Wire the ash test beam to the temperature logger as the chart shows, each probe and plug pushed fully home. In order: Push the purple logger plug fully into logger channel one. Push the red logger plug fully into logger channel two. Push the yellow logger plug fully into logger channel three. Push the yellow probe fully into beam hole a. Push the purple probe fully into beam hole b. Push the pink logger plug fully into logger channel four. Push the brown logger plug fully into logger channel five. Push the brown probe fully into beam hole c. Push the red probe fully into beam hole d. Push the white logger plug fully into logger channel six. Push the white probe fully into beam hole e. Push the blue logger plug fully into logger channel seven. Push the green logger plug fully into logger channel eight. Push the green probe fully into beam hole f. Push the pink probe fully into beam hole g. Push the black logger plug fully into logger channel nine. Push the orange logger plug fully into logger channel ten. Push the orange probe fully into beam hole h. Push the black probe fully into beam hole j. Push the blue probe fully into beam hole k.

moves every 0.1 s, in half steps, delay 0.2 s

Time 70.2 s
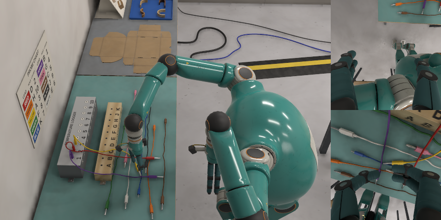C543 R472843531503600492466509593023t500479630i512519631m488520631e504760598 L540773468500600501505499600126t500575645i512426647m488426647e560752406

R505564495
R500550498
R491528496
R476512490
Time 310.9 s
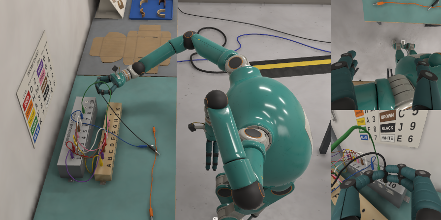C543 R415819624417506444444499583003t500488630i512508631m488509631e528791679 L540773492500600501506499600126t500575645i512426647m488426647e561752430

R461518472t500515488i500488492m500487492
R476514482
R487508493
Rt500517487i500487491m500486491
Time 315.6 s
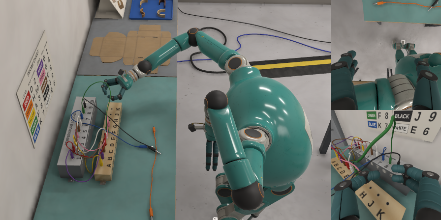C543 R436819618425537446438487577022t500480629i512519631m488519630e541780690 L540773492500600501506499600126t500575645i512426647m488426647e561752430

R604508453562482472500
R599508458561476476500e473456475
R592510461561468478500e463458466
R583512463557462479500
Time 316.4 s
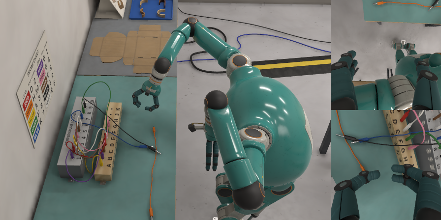C543 R477826601465592481407469521022t500480629i512519631m488519630e530765679 L540773492500600501506499600126t500575645i512426647m488426647e561751430

R533574481528472460500
R526570486520482468500
R521556491513488479500e472520464
R512530495507494489500
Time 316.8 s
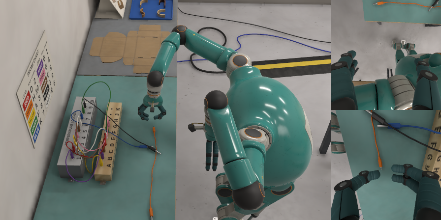C543 R486841597495600497400495495022t500480629i512519631m488519630e518770666 L540773492500600501506499600126t500575645i512426647m488426647e561751430

R502508499
hold
hold
hold
R501522502
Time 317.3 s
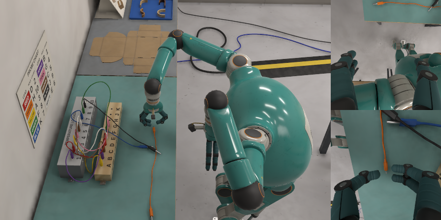C543 R487845596500600500400500493022t500480629i512519631m488519630e516771664 L540773492500600501506499600126t500575645i512426647m488426647e561752430

R501546502498498500500
R501558502
R500554502500498500500
R500542502
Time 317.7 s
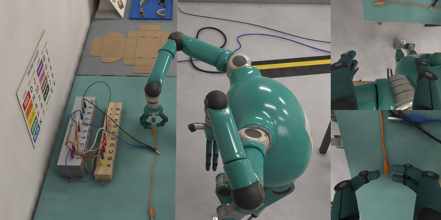C543 R487853597500600500400500492022t500480629i512519631m488519630e515776664 L540773492500600501506499600126t500575645i512426647m488426647e561752430

R502526500
R502512500
R500504500
hold
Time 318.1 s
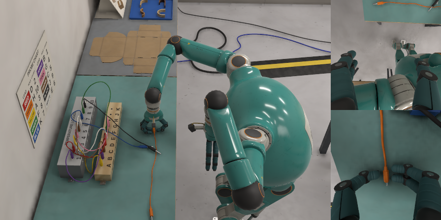C543 R488860597500600500400500491022t500480629i512519631m488519630e515779663 L540773492500600501506499600126t500575645i512426647m488426647e561752430

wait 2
Rt500506500i500495500m500495500
hold
Ri500495500m500495500
R500502500t500503500i500495500m500495500
Rt500502500i500495500m500495500
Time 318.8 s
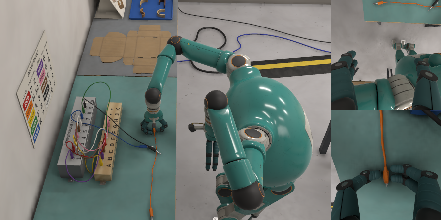C543 R487860597500600500400500491014t500485629i512515631m488515630e515779663 L540773492500600501506499600126t500575645i512426647m488426647e561752430

Rt500503500i500495500m500495500
Rt500501500i500495500m500498500
Rt500498500i500495500m500501500
Rt500503498i500498498m500497498
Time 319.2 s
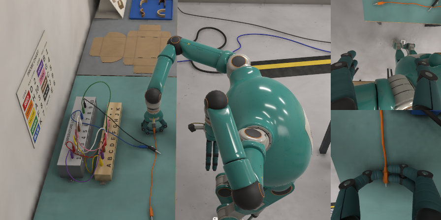C543 R487860597500600500400500491007t500487630i512510631m488511631e515779663 L540773492500600501506499600126t500575645i512426647m488426647e561752430

hold
Ri500500499
Rm500497499
Ri500498500
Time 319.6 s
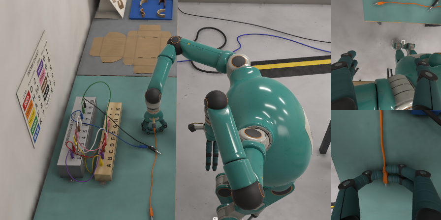C543 R487860597500600500400500491006t500487629i512509630m488511630e515779663 L540773492500600501506499600126t500575645i512426647m488426647e561752430

Ri500498499
hold
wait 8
R500498500
R498490500
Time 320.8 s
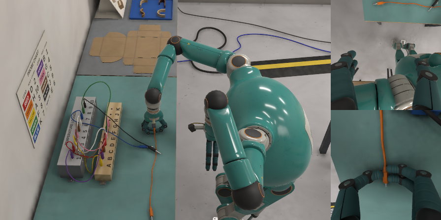C543 R487860597500600500400500491006t500487629i512509630m488511630e515779663 L540773492500600501506499600126t500575645i512426647m488426647e561752430

R495478503
R494456509i500498499m500497499
R494438517t500503499i500497499m500497499
R500426533t500504498
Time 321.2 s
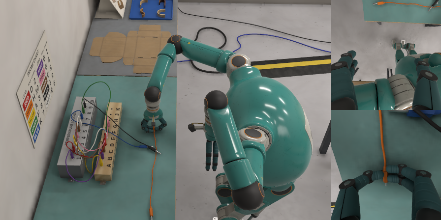C543 R487855598500600500400500491004t500488629i512508630m488510630e515777664 L540773492500600501506499600126t500575645i512426647m488426647e561752430

R512424552m500496499e539450544
R530436573t500505497i500496498m500495498
R548450592t500506497i500495498
R559460603i500495497m500494497
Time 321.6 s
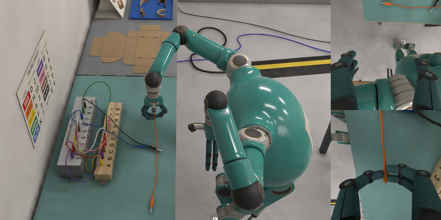C543 R489839609500600500400500491004t500488629i512508630m488510631e524767674 L540773492500600501506499600126t500575645i512426647m488426647e561751430

R562462608
R559462605t500508496i500494497m500493497
R553456603
R541444603t500509495i500493496m500492496
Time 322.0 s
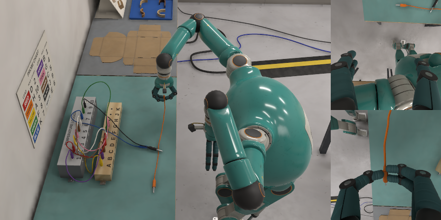C543 R503830632500600500400499491004t500488630i512508630m488509631e548762691 L540773492500600501506499600126t500575645i512426647m488426647e561751430

R529434600500500500500
R518426595500504502500t500510494i500492495
R511422589501508506500
R509426582501518515500t500511493i500491495m500491495
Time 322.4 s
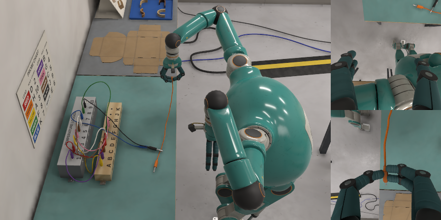C543 R510817653498600499400498492003t500488630i512508631m488509631e572757698 L540773492500600501506499600126t500575645i512426647m488426647e561751430

R508436570498530524500e583502504
R504446559496540532500t500511492i500490494m500490494
R497456547495546538500
R477472527493548537500t500512492m500489494
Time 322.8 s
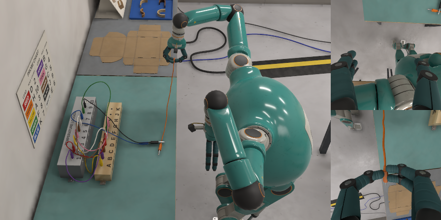C543 R512802669481598500403481513003t500488630i512508631m488509631e591757698 L540773492500600501506499600126t500575645i512426647m488426647e561751430

R453486505489548536500
R426502484484544533500t500513491i500489493m500489493
R405516467478542532500
R393526458470540530500t500514490i500488493m500488492
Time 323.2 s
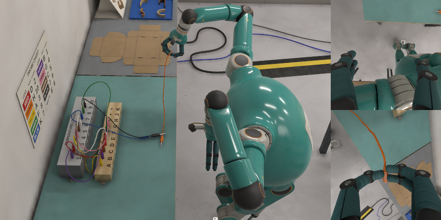C543 R502798671456590503422460547003t500488630i512508631m488509631e596757698 L540773492500600501506499600126t500575645i512426647m488426647e561751430

R388528452462538530500
R386530452456534530500t500515489i500488492m500487492
R388530452449526531500
R390530455445516532500
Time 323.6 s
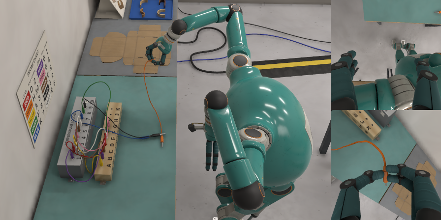C543 R477803662437578496449462577003t500488630i512508631m488509631e580757698 L540773492500600501506499600126t500575645i512426647m488426647e561751430

R388530454443506531500t500516488i500487491m500486491
R386532454444496534500
R383534455450488537500t500517487i500486491e413538485
R383534455458484539500e402558478 Le499502498
